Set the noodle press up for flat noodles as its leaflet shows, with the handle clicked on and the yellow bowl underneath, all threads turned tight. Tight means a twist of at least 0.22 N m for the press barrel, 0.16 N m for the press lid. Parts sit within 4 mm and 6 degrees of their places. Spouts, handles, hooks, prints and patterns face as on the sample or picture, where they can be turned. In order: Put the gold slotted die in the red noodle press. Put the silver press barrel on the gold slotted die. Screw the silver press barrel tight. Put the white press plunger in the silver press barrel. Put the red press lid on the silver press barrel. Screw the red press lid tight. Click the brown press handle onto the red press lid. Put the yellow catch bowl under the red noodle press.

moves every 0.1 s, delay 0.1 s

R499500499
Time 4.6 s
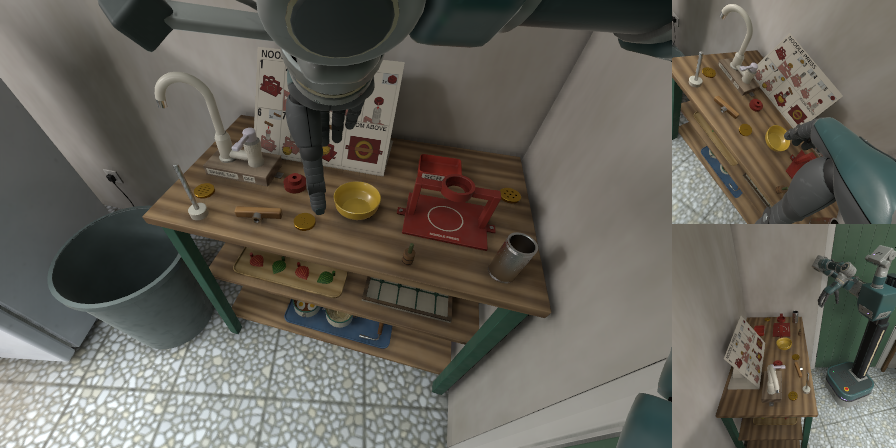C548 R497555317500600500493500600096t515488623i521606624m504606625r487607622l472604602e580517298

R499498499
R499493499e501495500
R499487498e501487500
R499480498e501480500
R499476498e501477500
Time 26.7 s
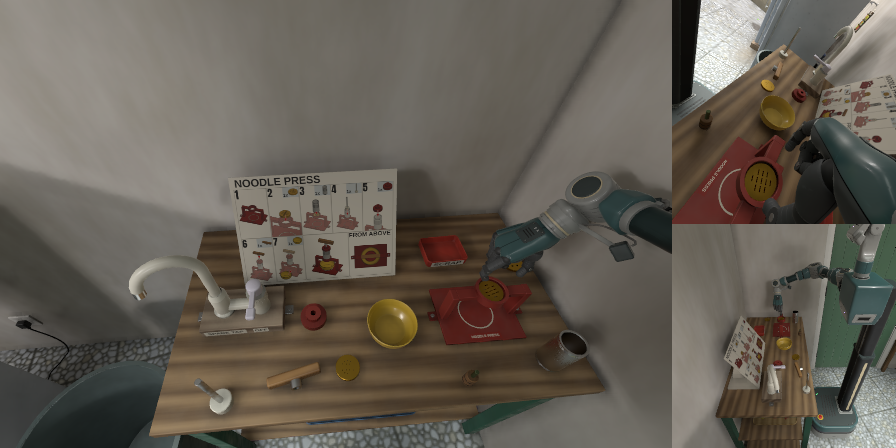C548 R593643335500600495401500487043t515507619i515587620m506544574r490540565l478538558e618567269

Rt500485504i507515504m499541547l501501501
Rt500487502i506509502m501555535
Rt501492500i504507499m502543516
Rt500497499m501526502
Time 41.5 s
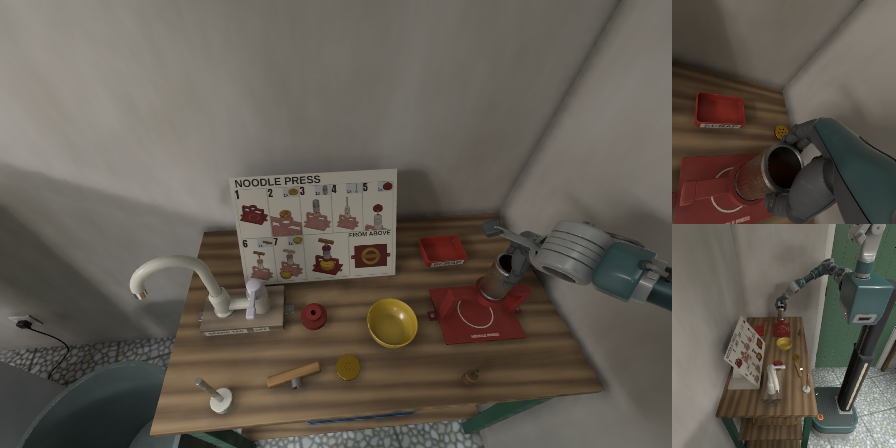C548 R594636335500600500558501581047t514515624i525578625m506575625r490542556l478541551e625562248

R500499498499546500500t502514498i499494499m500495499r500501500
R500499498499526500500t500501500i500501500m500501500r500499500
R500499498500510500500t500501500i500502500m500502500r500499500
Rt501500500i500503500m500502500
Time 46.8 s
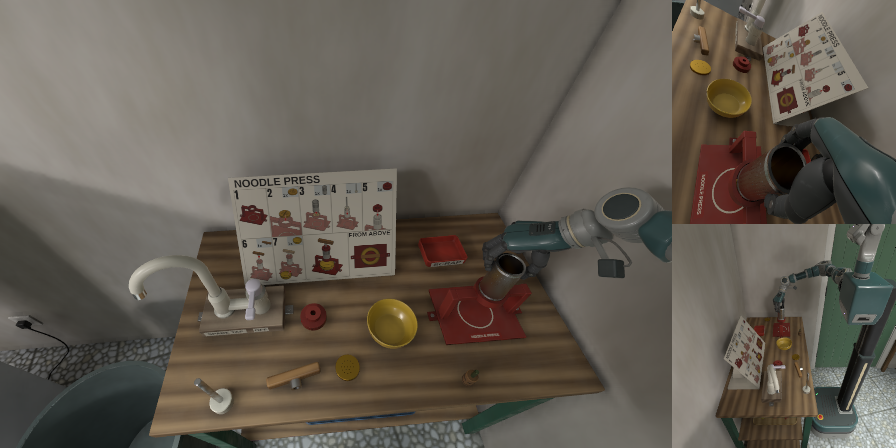C548 R593637336501600499416501554048t514514624i524579625m506576625r490540561l479540555e624565252

R500499498501539500500
R500499499500533500500t503524496r500501497l500501498
R500499499500531500500
R499499498500531500500
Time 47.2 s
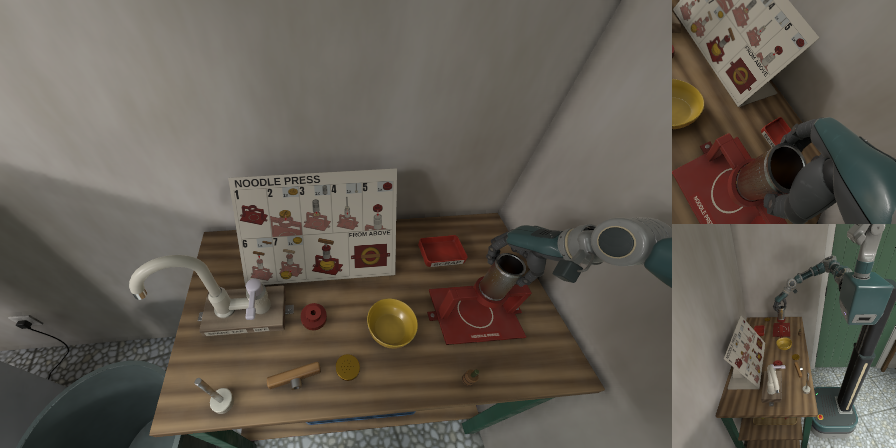C548 R594637336501600499454501589048t515514624i524578625m506576625r490540558l479541553e626558244

R499499498500532500500r500501499l500501498
R499499498500532500500
R499499498500534500500
R499499498500540500500r499501499
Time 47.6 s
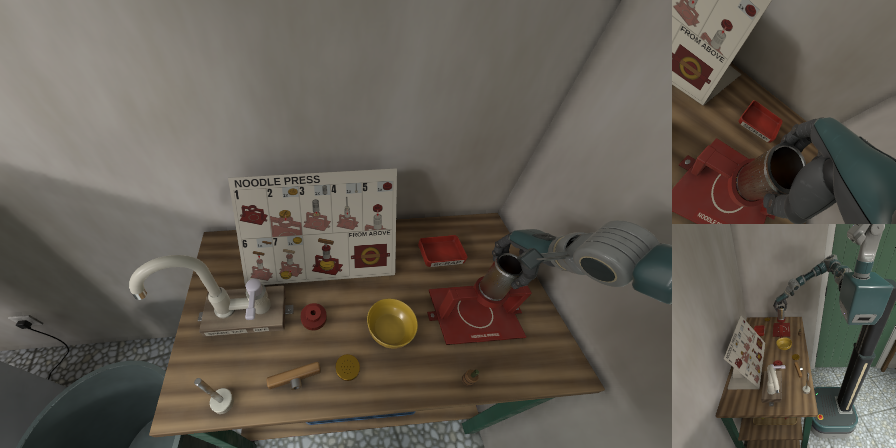C548 R594637336500600499496501600048t515514624i524579625m506576625r490541557l478542551e626557242

R500499498500545500500
R500499498500551500500
R500499498499555499500
R500499498499558499500e488531539
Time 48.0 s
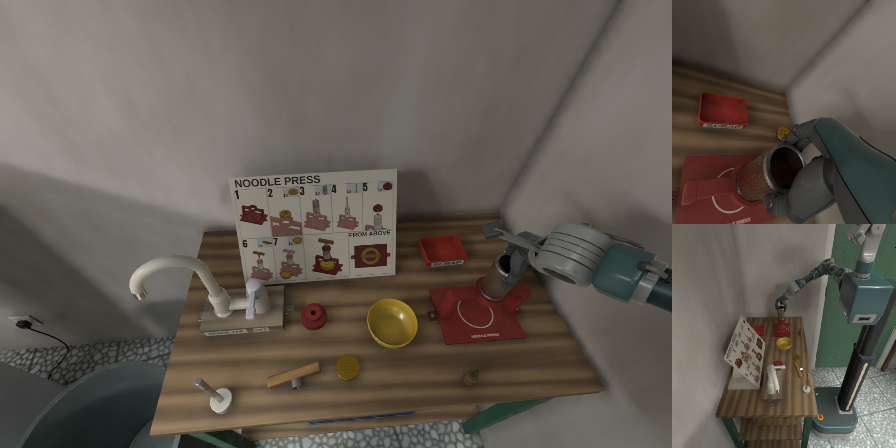C548 R594637335499600500556501583048t515514624i524578625m506575625r490542556l478542551e625562248

R500499498499556499500t501520497i499490499m500492499r500501500
R500498498499539499500t500508500i500496500m500497500
R500498497499519500500t501500500i500501500m500501500r500499500
Rt501500500i500502500m500502500r500499500
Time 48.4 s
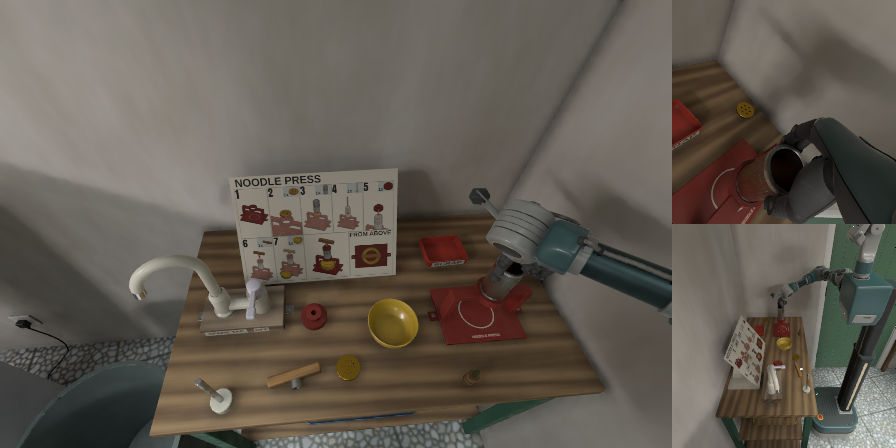C548 R594637334500600500594500534050t514512625i524578625m506575625r490543556l478542551e621573261

Rt501500500i500503500m500502500
Rt501500500i500503500m500503500
Rt500497500i500505500m500506500r500500501l500500501
Rt500495500i499507500m500509500r500500503l500499503
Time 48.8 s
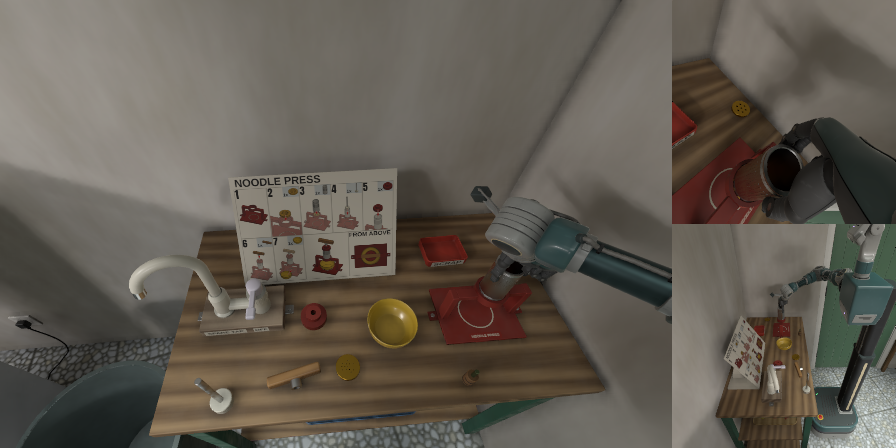C548 R594636334499600500595501532055t515509625i524581625m506578625r490542556l478542551e620574262

Ri499505500r500499504l501497504
R498500499500498500500t500498500r500499507l500499504
R499500500500480500500t500501500r500499505l500500502
R500500500501460500500r500500504l500500502
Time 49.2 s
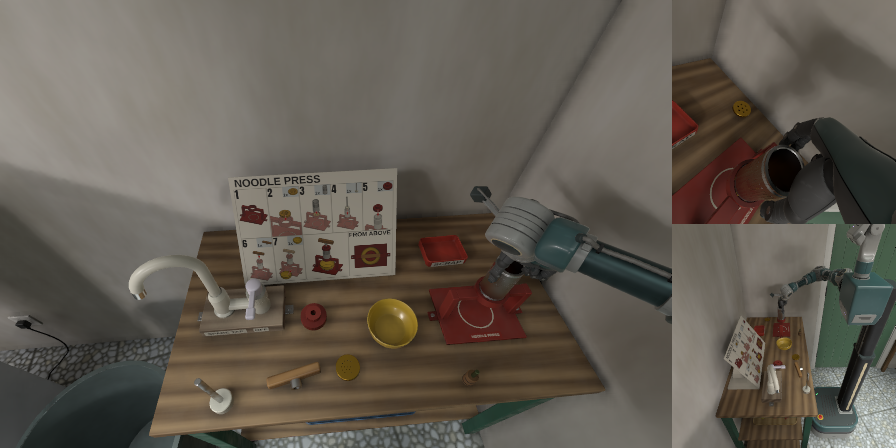C548 R594636334499600499594501534066t515505625i523587625m506586625r490540562l478540555e620574262

R501499499501447500500r500500502
R500499499501444500500r500500502l501500502
R499499500501446500500
R498499501501449500500l500500502
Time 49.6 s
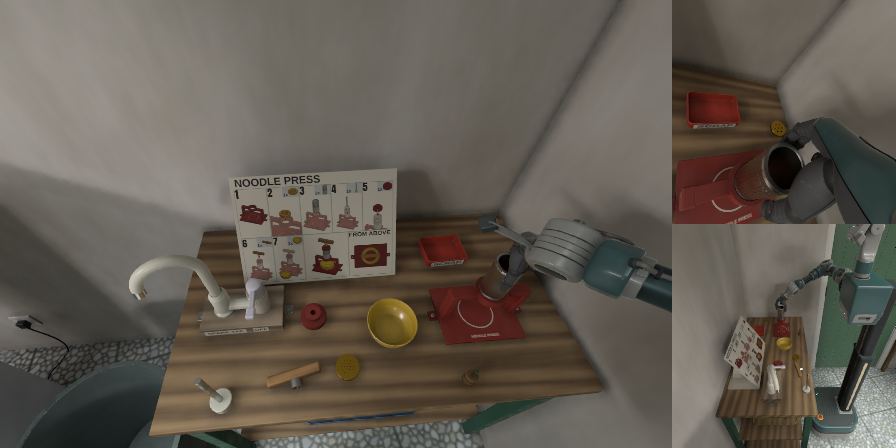C548 R594637335500600499550501587065t515506625i523587625m506586625r490540566l478540557e625564250

R498499501501455500500
R499499501501462501500
R499499500501467501500l501500501
R499499500501469500500
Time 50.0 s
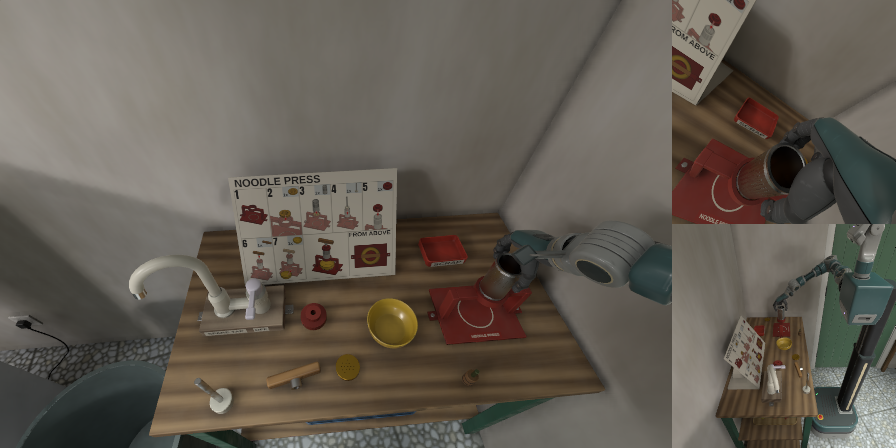C548 R594637336500600499493501600065t515506625i523587625m506586625r490540566l478540559e626557243

R499499500501470500500
R498499500501470500500
R497499500501470500500
R497499500500467500500
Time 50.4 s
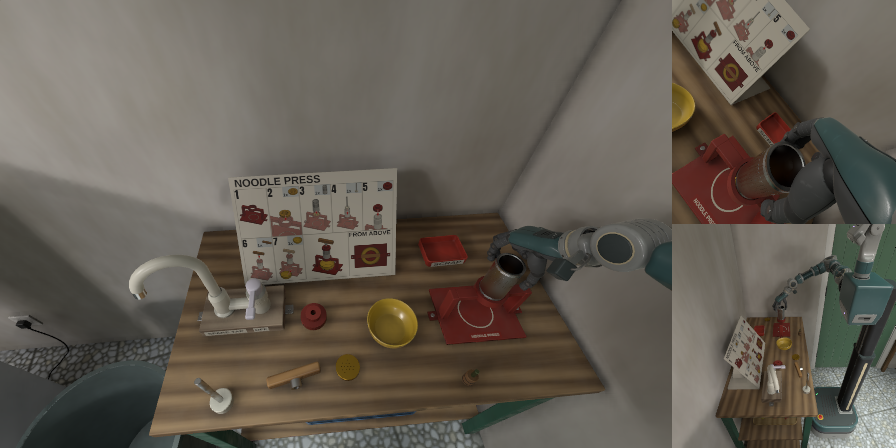C548 R594637336501600499453501588065t515506625i523587625m506586625r490540566l479540559e626557243

R497499500500461500500
R496499500501454500500
R496499500501449500500e491524533
R496499499501446500500e487526540
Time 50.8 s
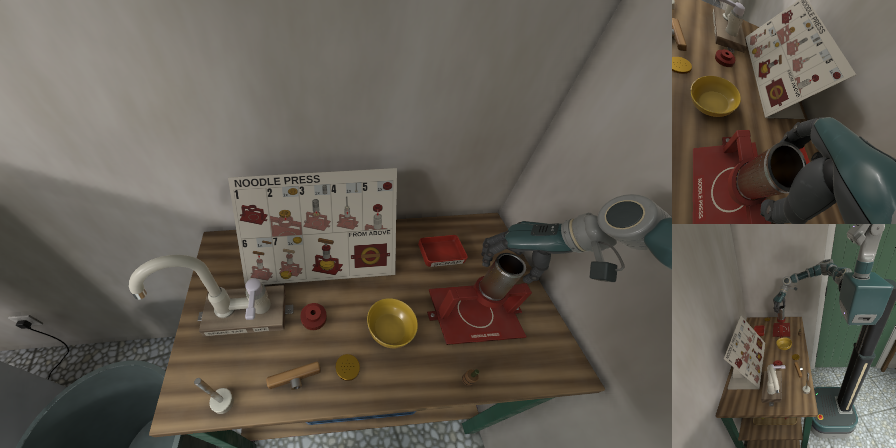C548 R593637337501600500414501550065t515506625i523587625m506586625r490540566l479540559e625563249

R496499499500444500500e483524543
R497500498500443500500
R498499498500443499500
R498499497500443499500i500498500m500498500
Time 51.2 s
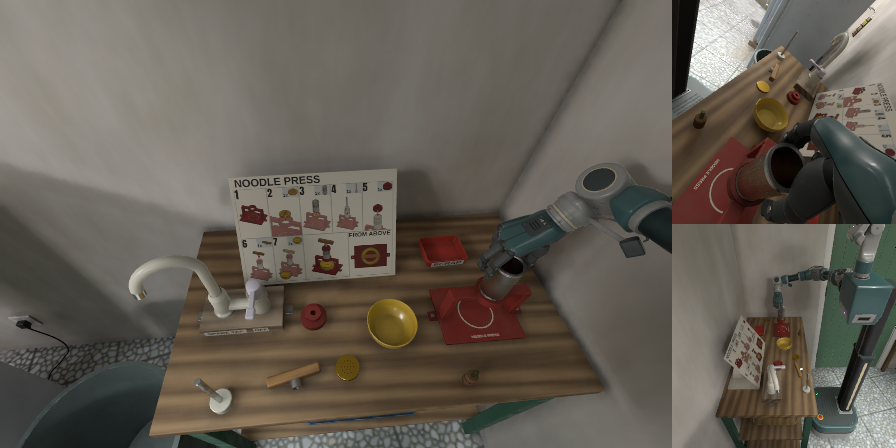C548 R592637336499600501403500476065t515506625i523587625m506586625r490540566l479540559e619573265

R498499496500443499500t500503500i500495500m500495500
R498499496500444499500e479504533
R499499497500460498500t500504500i500495500m500495500e487499519
R499500497t500503500i500495500m500495500
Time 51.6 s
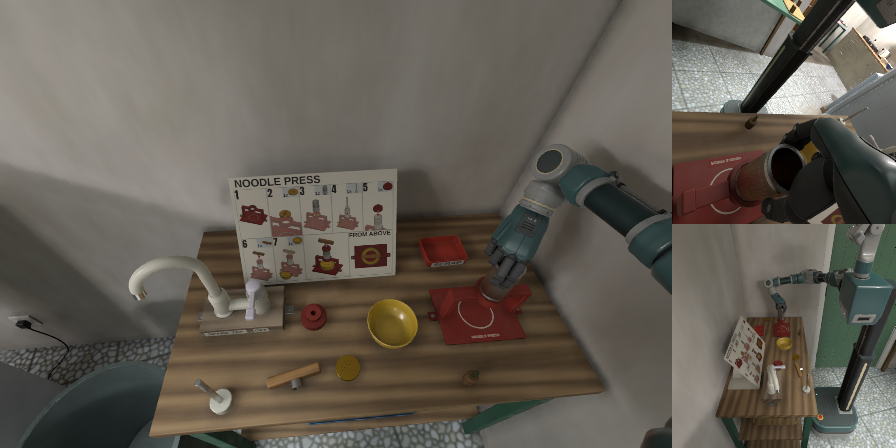C548 R591637335498600500447499415058t515509625i523582625m506582625r490540566l479540559e610577279

R500500498500513499500t500504500i500495500m500495500
R500500499500539499500i500495500m501495500
R501500500500554499500t500499500i500499500m501495500
R500500500500558500500t501502500i500499500m500499500
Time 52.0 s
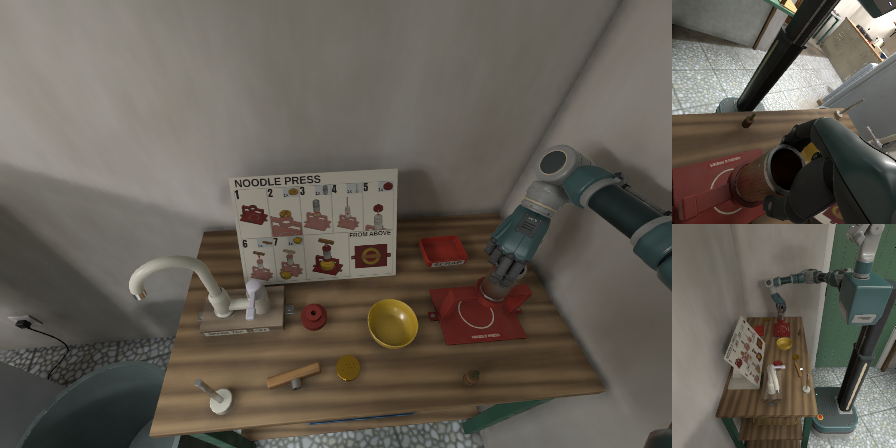C548 R592637335500600500427500431051t514511625i524578626m506577625r490540566l479540559e611577278

R501500500500559500500t502512499i500495500m499495499r500500498l500500499e523486460
R501500500500559500500t503521497i499490498m499491497r500500497l500500497
R501499500500559500500t503524496i499488498m500489497r500500497
R501499499500558500500m500489497r500500497l501500498
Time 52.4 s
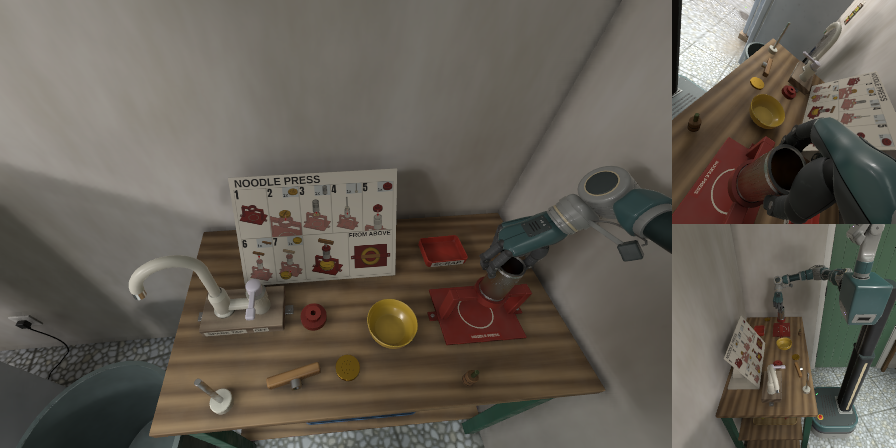C548 R592637336501600500400501504048t514513624i524577625m506576625r490540564l479540557e620572263

R501499499500555500500t503524496i499486498m500487497r500500497l501501498
R501499499501550500500r500500497l501501498
R501499498501545500500r500500497l500500498
R500499498500539500500r500501497l500500498
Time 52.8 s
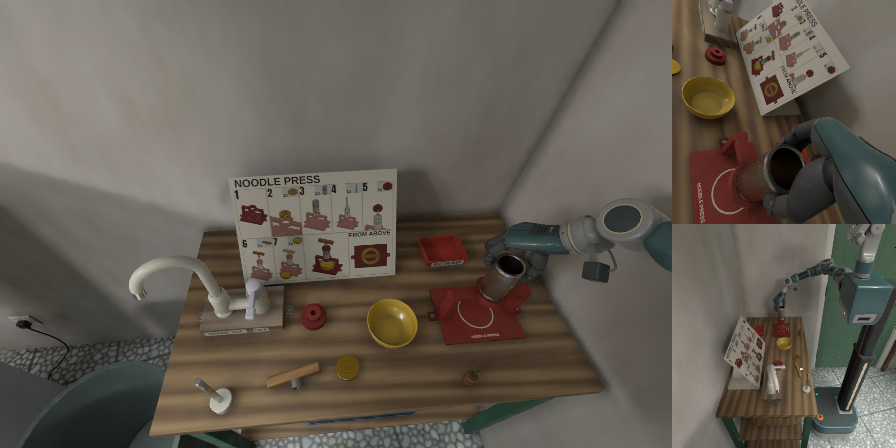C548 R593637337500600499428501569048t515513624i525577625m506575625r490540560l479540555e625563248

R500499498500534500500
R500499498500532499500r500501498l500501498
R499499498500531499500
R499499498500531500500
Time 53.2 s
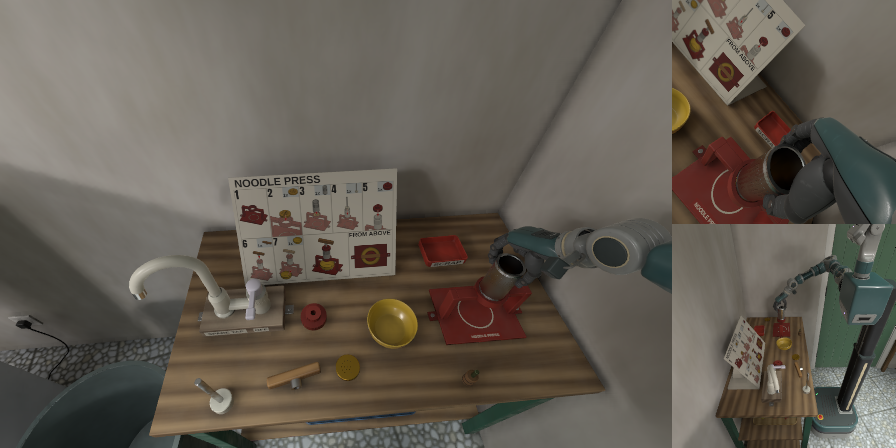C548 R594637336501600499468501595048t515513625i525577626m506575625r490541558l479541552e626558243

R499499498500531500500r500501499l500501499
R499499498500532500500
R499499498500538500500
R500499497500546500500i498487498m500489497r499501499
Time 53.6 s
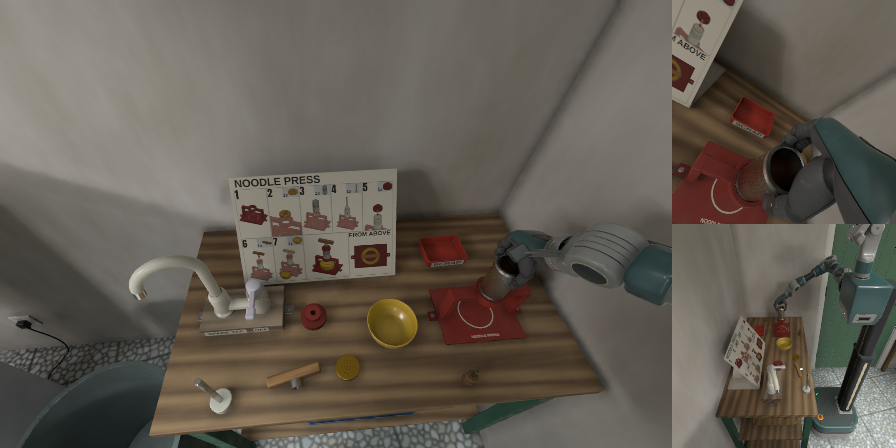C548 R594637336500600499511501599048t515513625i525577626m506575625r490542557l478542551e626558243

R500499497500553500500
R500499498499557500500e492529532
R500499498499558500500
R500499498499558499500t502524496
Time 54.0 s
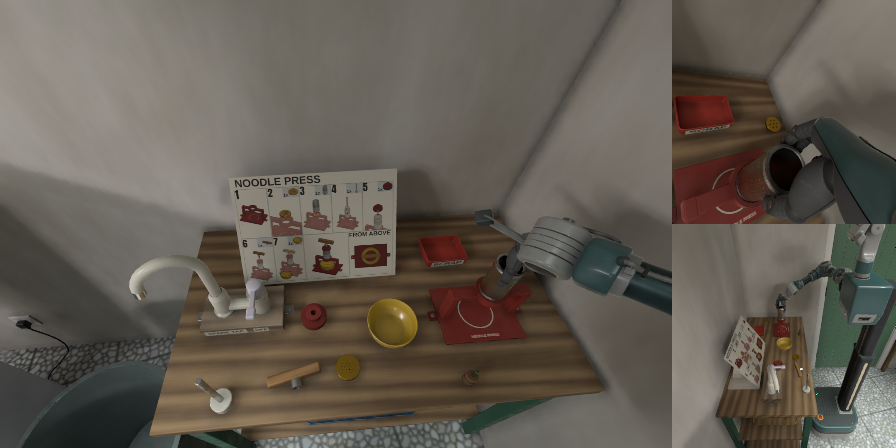C548 R594637335499600500574501567048t515513625i525576626m506574625r490543556l478542551e624566252

R499499497499545499500t501512499i499494499m500495499
R499499497499524499500t500501500i500501500m500501500
R500499497499508500500t501500500i500502500m500501500
Rt501500500i500502500m500502500
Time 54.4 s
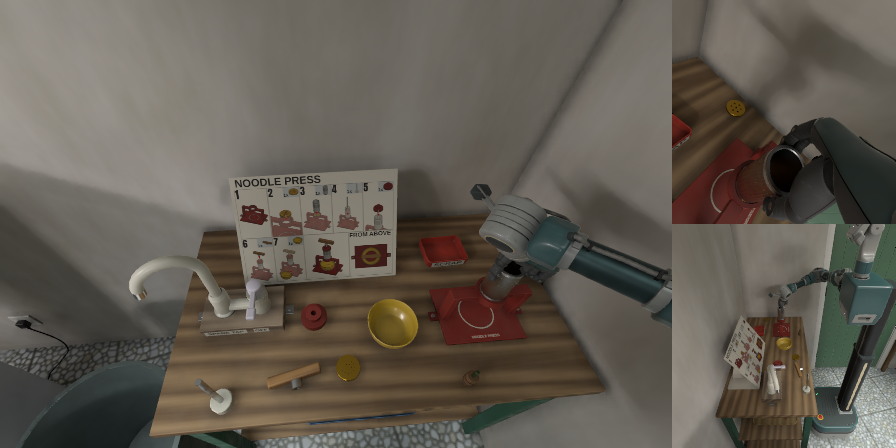C548 R594637334500600500597500523051t514510625i525577626m506575625r490543556l478542551e619576263

Rt501499500i500503500m500503500
Rt500498500i500504500m500504500
Rt500493500i500509500m500511500r500498503l500500502
Rm500509500r500498506l501498505
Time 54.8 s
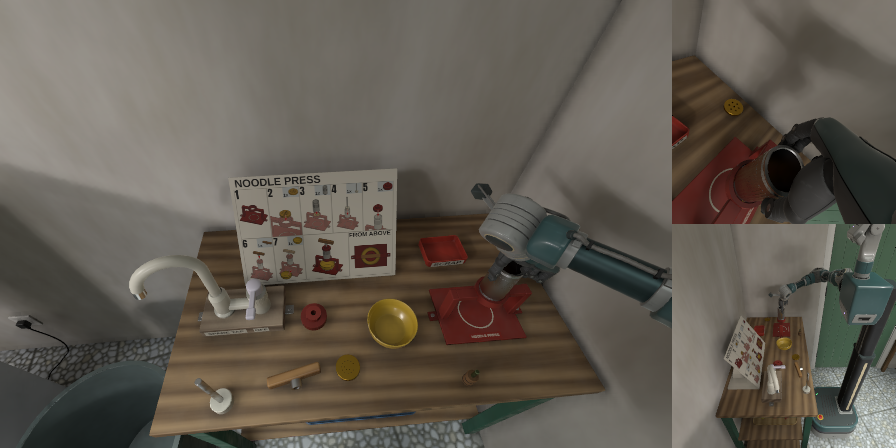C548 R594637334500600500598500522057t515508625i525581626m506579625r490543556l478542551e619576264

Rt500498500i499504500r500498506l501497504
R499499499500486500500t500502500r500500502l501498504
R499499500501464500500t500503500r500500502l500500503
R500499500501447500500r500500502
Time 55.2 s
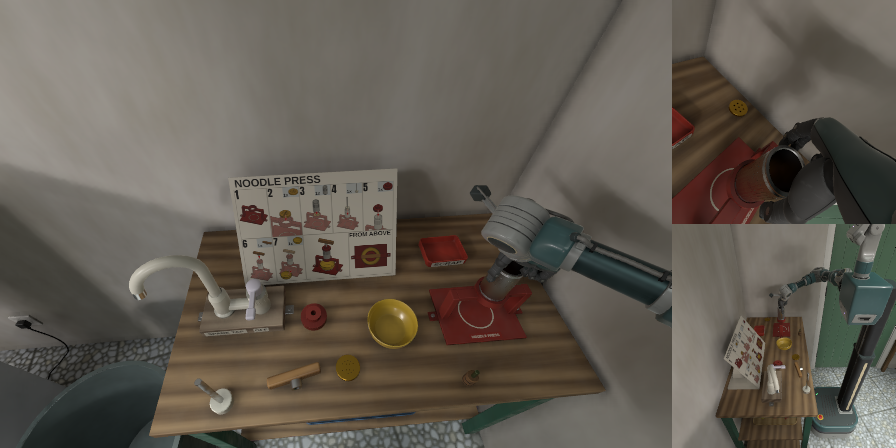C548 R594637334500600499594500534067t515505625i524587626m506587625r490540562l479539557e619576262

R500499499501441500500r500499503l500500502
R499499500500442501500r500500502
R498499501500445501500r500500502
R498499501501450501500
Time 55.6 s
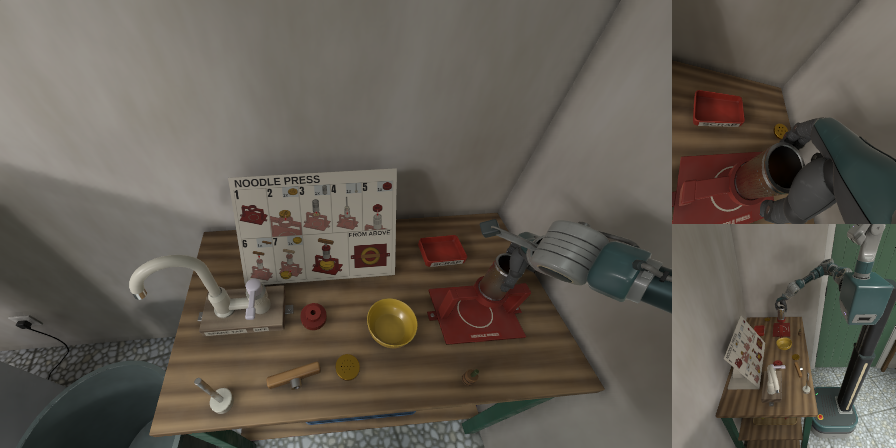C548 R594637335500600498543502590066t515506625i524587626m506587625r490540565l478540559e625563249

R499499501502458500500
R499499500502465500500
R499499500501469501500
R499499500501470501500
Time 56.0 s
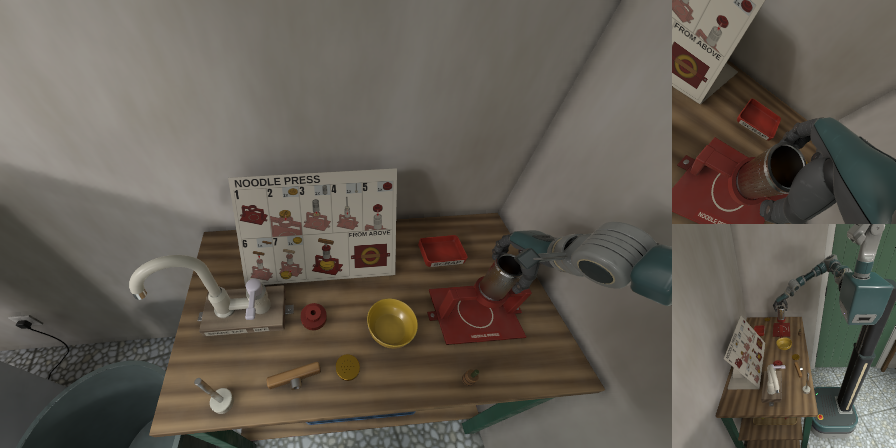C548 R594637336501600499488501599066t515506625i524587626m506587625r490540566l478540559e626557242

R499499500501470500500
R498499500501470500500
R497499500500469500500
R497499500500465500500
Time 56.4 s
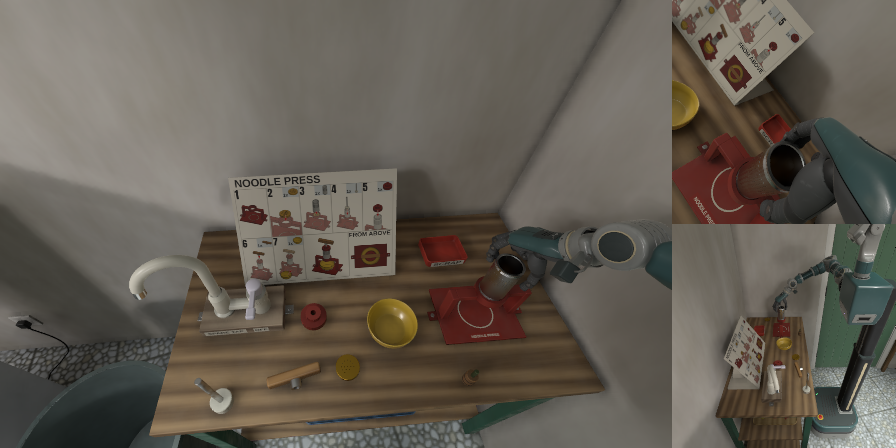C548 R594637336500600499450501586066t515506625i524587626m506587625r490540566l478540559e626558243

R497499500501459500500
R497499500501453500500e494521527
R496499499501447500500
R496498500501443500500
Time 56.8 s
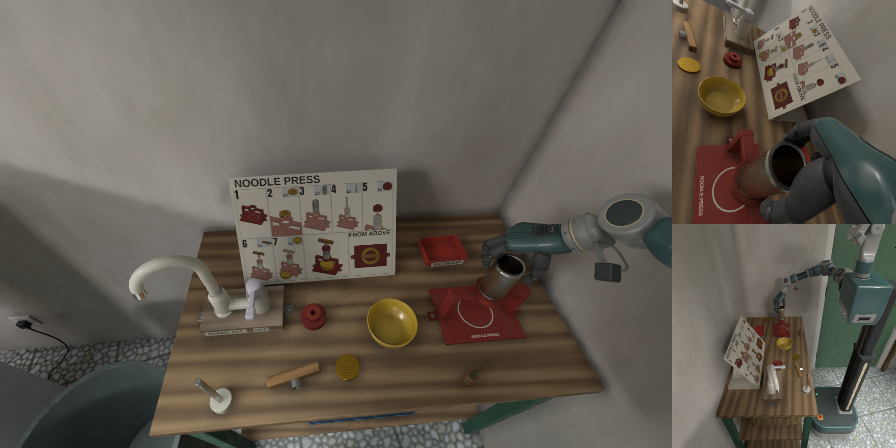C548 R593637336501600500411501545066t515506625i524587626m506587625r490540566l478540559e624564250

R496500498500441500500
R497500498500441499500
R497499498500441499500
R498499497500441499500t500502500i500498500m500497500
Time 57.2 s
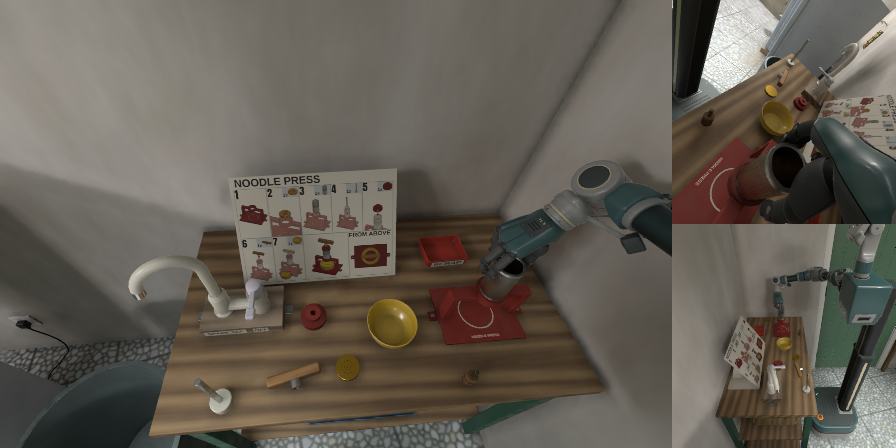C548 R592637336500600501406500467066t515506625i524587626m506587625r490540566l478540559e618574267

R498499497500440499500t500504500i500496500m500495500e476506537
R499500496500445498500i500496500m500495500
R499499497500465498500t500504500i500496500m500495500
R499500496500490498500t500504500i500495500m500495500
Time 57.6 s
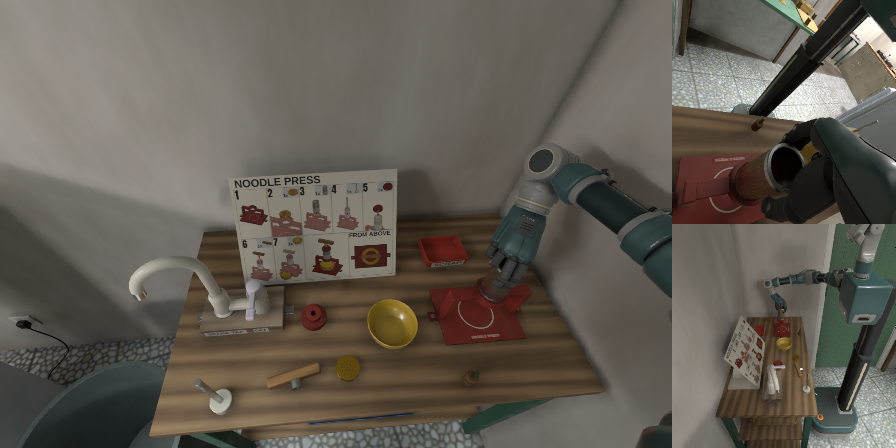C548 R592637335499600501456500410058t515509625i524583626m506582625r490540566l478540559e609577280

R499500498500521499500i500495500m500495500
R500500499500544499500t500504500i500495500m500495500e512499484
R501500500499556500500t500499500i500498500m500495500
R501499500500559500500t501500500i500499500m500499500
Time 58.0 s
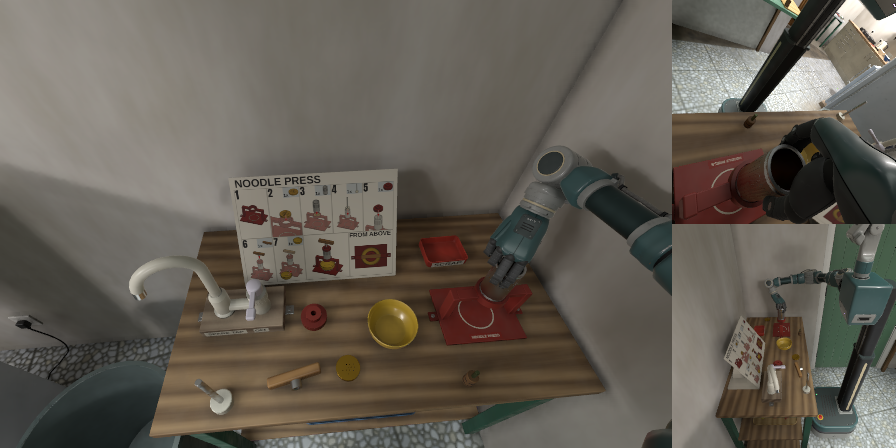C548 R592637335500600500429500430051t515511625i524579626m506577626r490540566l478540559e611577278

R501500501500560500500t501510499i499495499m500495498r500500499
R501500501500559500500t501519497i499491498m500491497r500500497l501500497e523480456
R501500501500559500500t502524496i499488498m500487496
R501499500500559500500r500500497
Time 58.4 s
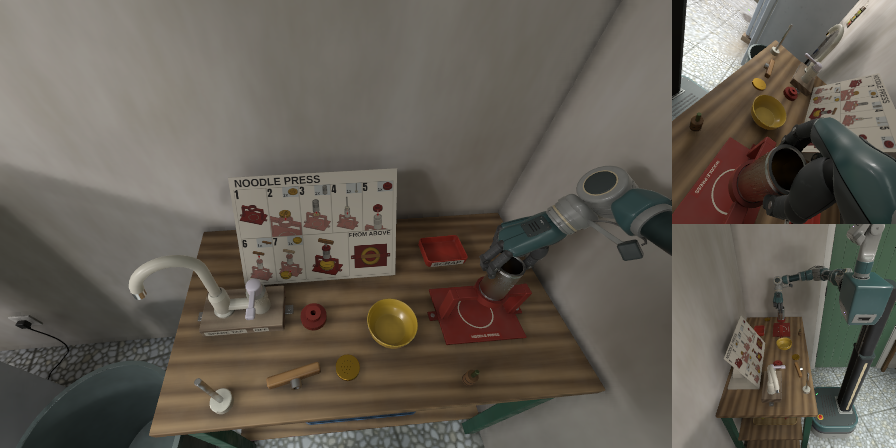C548 R592637336501600499400501502049t515513624i524577625m506576625r490540564l479540557e619573263

R502499499501556500500t501523496i499487498m500486496r500500497l500500498
R502499499501553500500l500500498
R501499499501546500500r500500497l500501498
R501499499500538500500
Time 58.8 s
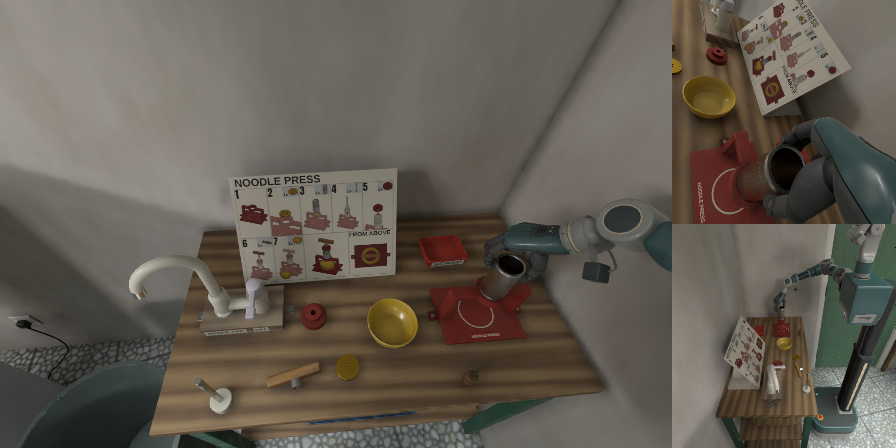C548 R593637337500600499428501570048t515513624i524577625m507576625r490540561l479540555e625563248

R501499498500533500500r500501497l500501498
R501499498500532500500
R500499498500531500500
R500499498500531500500m499487497r500501499l500501498
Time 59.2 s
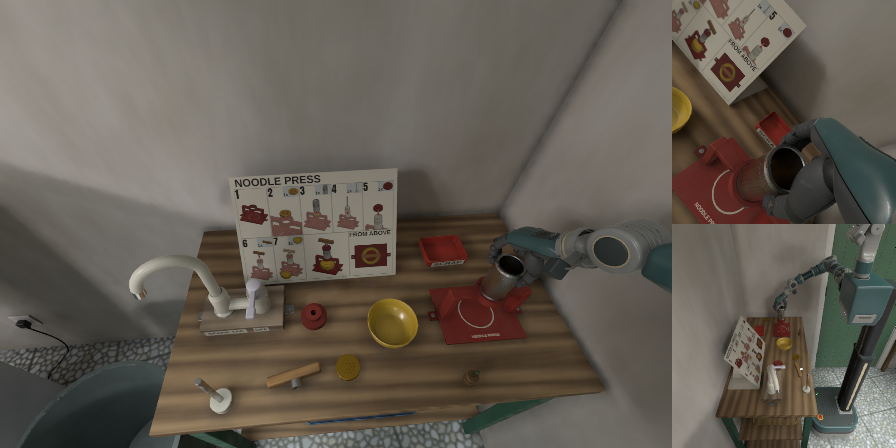C548 R594637336500600499467501594048t515513624i525577625m507576625r490540558l478541553e626558243

R500499498500530499500
R500499498500533499500
R500499498500539500500r500501499
R501499498500544500500
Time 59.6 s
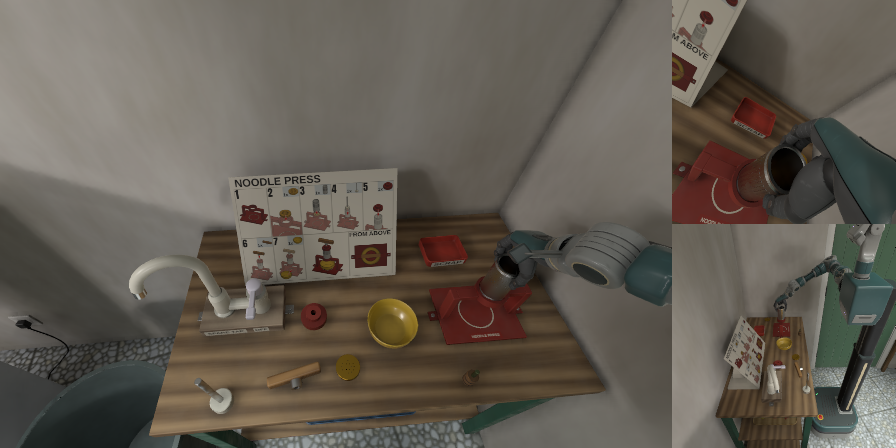C548 R594637336500600499510501600048t515513624i524577625m506576625r490541557l478542551e626558243

R501499497500550500500
R501499497499555500500
R501499497499558499500e488530538
R500499497499557499500t500521497i498490499m500490498r500501500
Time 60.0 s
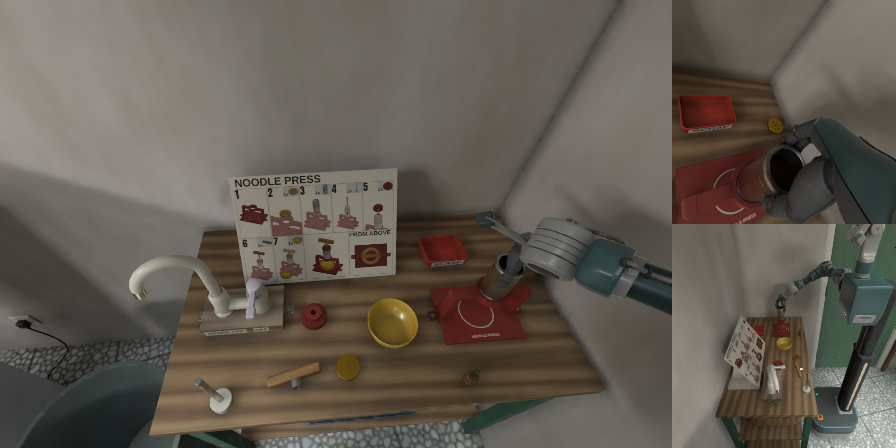C548 R594637335499600500572501570048t516512624i524576625m506575625r490542556l478542551e625566251

R500498497499541499500t500509499i499496499m500496499
R500498496499520500500t500501500i500501500m500501500r500499500
R500499496t501500500i501502500m500502500r500499500
Rt501500500i500503500m500503500
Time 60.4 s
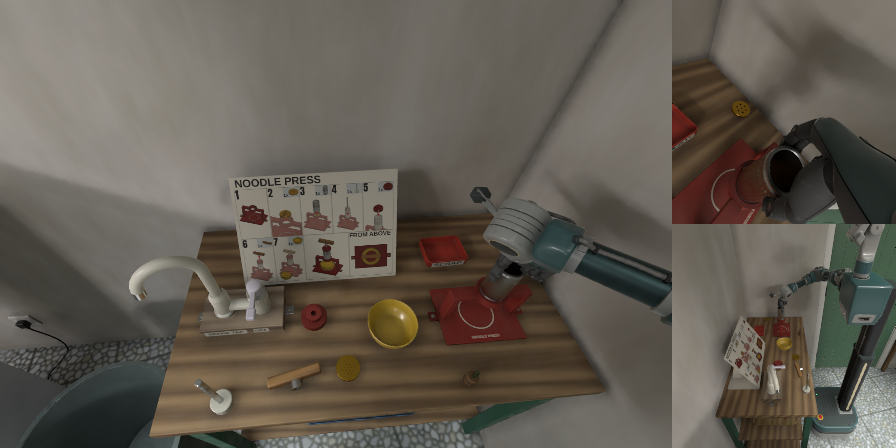C548 R594637334499600500596500529051t515510624i524577625m507575625r490542556l478542551e620575262

Rt500499500i500503500m500503500
Rt500497500i500505500m500505500
Rt499494500i500508500m500510500r500498503l500499501
Rt499496500m500508500r500499506l501498505
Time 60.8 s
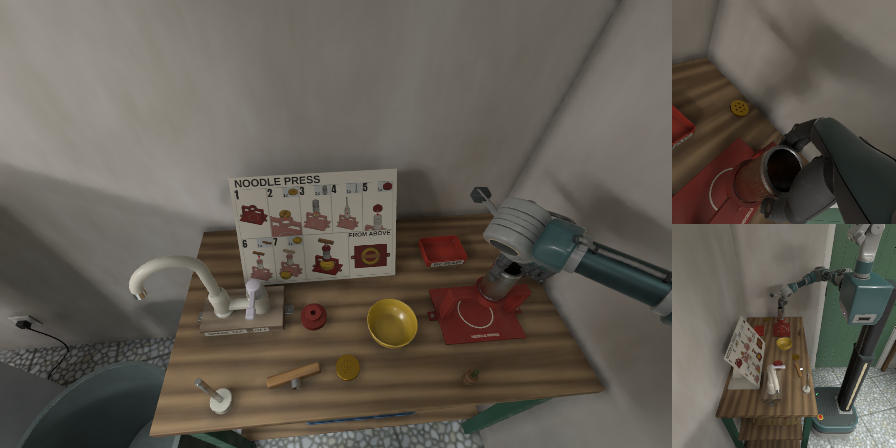C548 R594637334499600500596501529058t516507624i524582625m507580626r490542556l478542551e620575262

Rt499500500r500499505l500498504
R498499499500499500500t500502500l501499506
R499499499500482500500r500500502
R500499500501460500500r500500502l501500504
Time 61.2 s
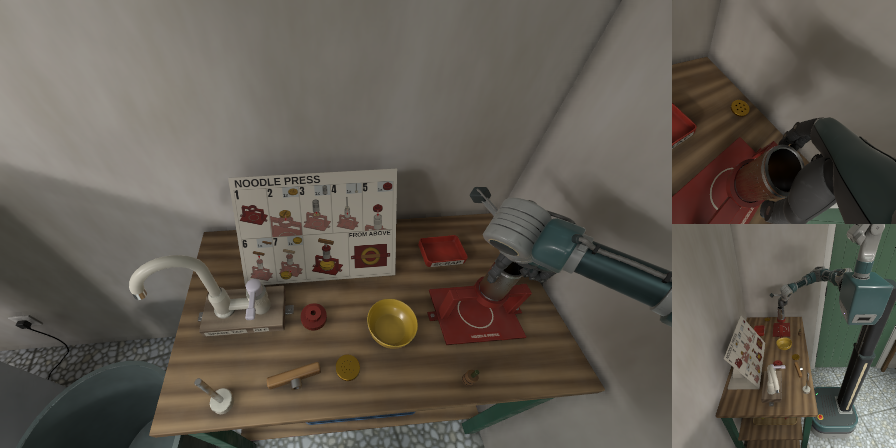C548 R594637334499600500595501531066t515506624i524587625m507587626r490540562l479539557e620575262

R501499499501445500500r500500502l500500502
R500499499501441500500r500500502
R499499501501445500500r500500502
R498499501501450500500
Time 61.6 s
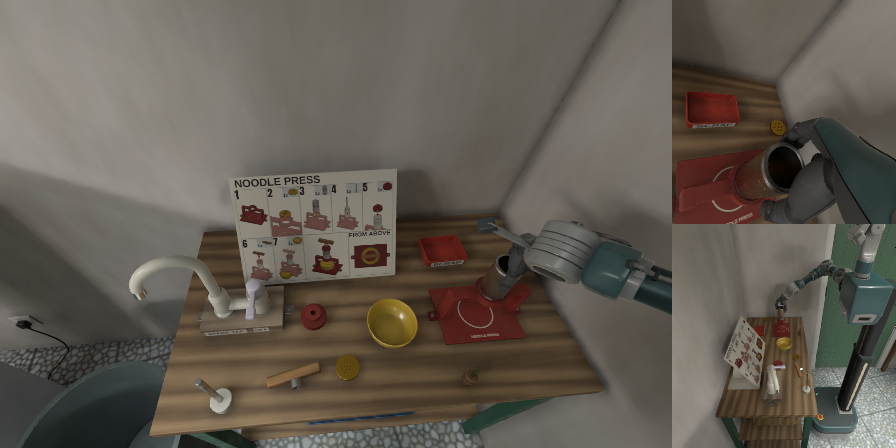C548 R594638335500600499550501586066t515506624i524587625m507587626r491540565l479539560e625564250

R498499501501455500500
R499499500501461501500
R499498501501466501500
R499498501501469500500
